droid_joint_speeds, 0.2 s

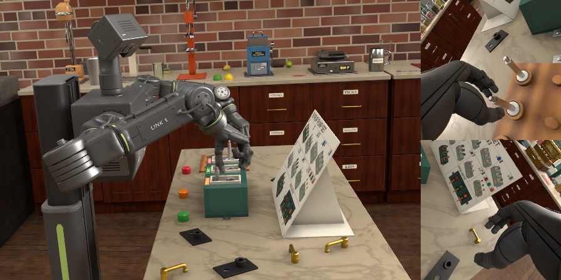R joints 69 96 -45 125 106 -71 1, 392 -331 1053, 0 0 -100, 85 52 0, 41, tips 13 12 105, 20 66 106, 5 66 105, -8 34 55, -18 32 50. L joints 59 95 -71 84 127 -58 -63, 419 527 884, 0 -1 -100, -77 64 0, 24, tips 12 -21 104, 20 -57 106, 5 -58 105, -8 -34 56, -18 -33 50. Torso joints 647. Base. Camera 393 -1601 1448, -4 97 -25, 100 3 -5

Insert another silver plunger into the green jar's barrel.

[0.00, 0.00, 0.00, 0.00, 0.00, 0.00, 0.00, 0.48, 0.000, 0.000, 0.000, 0.000, 0.000, 0.000, 0.000, 0.000, 0.000, 0.000, 0.000, 0.000, 0.000, 0.000, 0.000, 0.00, 0.00, -0.01, 0.00, 0.00, 0.01, 0.00, 0.70, 0.000, 0.000, 0.000, 0.000, 0.000, 0.000, 0.000, 0.000, 0.000, 0.000, 0.000, 0.000, 0.000, 0.000, 0.000, 0.000, 0.000, 0.000, 0.00]
